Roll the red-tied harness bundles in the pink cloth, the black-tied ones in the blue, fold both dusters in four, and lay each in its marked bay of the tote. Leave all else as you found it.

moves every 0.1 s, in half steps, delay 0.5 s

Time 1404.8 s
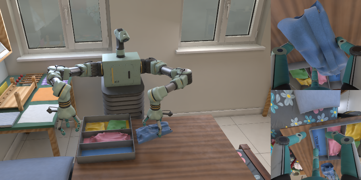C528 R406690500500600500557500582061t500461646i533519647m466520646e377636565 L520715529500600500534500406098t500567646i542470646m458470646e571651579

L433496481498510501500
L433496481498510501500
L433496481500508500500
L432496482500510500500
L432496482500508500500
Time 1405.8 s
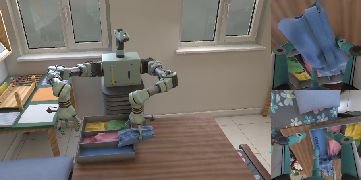C528 R406690500500600500557500582061t500461646i533519647m466520646e377636565 L495714520500600500523500403098t500567646i542470646m458470646e546651569

L432496487498508501500
L433500488498508501500
L433502488500508500500
L434504490
L435504492500506500500
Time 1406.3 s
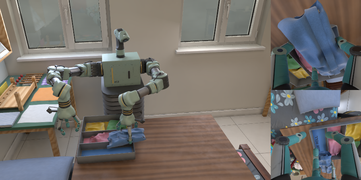C528 R406690500500600500557500582061t500461646i533519647m466520646e377636565 L482714517500600500517500401098t500567646i542470646m458470646e531651566

L444504493498506501500
L457502496
L474500500
L489498502
hold
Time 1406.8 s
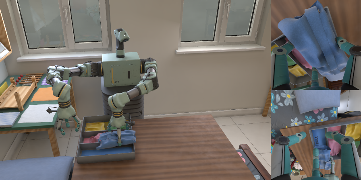C528 R406690500500600500557500582061t500461646i533519647m466520646e377636565 L467715513500600500511500401098t500567646i542470646m458470646e514653566

hold
hold
hold
hold
L503496505
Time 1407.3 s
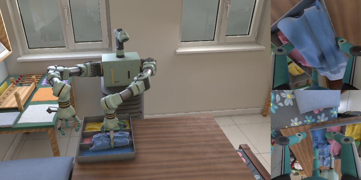C528 R406690500500600500557500582061t500461646i533519647m466520646e378636565 L461716512500600500509500400098t500567646i542470646m458470646e507654568

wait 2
L505498504500500500500
L505502504501502497500
L505506504501502494500
L503510505500502493500
L503510505500502493500
L505512504500502493500
L505512504500502493500
L505512504500502493500
